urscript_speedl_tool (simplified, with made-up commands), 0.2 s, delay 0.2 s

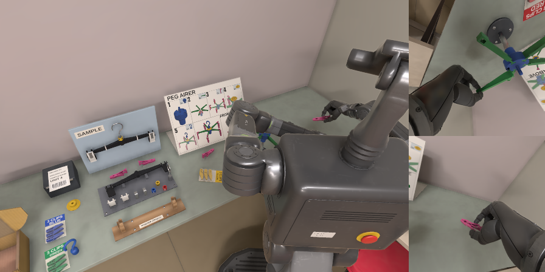R 585 726 915, -26 93 24, -9 -27 96, 8, tips 16 30 124, 16 62 126, 7 44 67, -10 42 59, -22 41 54. L 403 729 856, -20 -5 98, -24 -96 -10, 0, tips 16 -36 124, 16 -56 125, 7 -45 63, -10 -43 56, -22 -42 51. Base. Camera 1709, 1 68 73, 100 -1 0

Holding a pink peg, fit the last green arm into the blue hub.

right: speedl(in_tool([0.000, 0.000, 0.000, 0.00, 0.00, 0.00]), a=5)
right: rq_move(255)
right: set_thumb([0.000, 0.000, 0.000])
right: set_index([0.000, 0.000, 0.000])
right: set_middle([0.000, 0.000, 0.000])
right: set_ring([0.000, 0.000, 0.000])
right: set_little([0.000, 0.000, 0.000])
left: speedl(in_tool([-0.002, -0.018, -0.002, 0.00, 0.00, 0.00]), a=5)
left: rq_move(255)
left: set_thumb([0.000, 0.000, 0.000])
left: set_index([0.000, 0.000, 0.000])
left: set_middle([0.000, 0.000, 0.000])
left: set_ring([0.000, 0.000, 0.000])
left: set_little([0.000, 0.000, 0.000])
set_base([0.000, 0.000, 0.00])
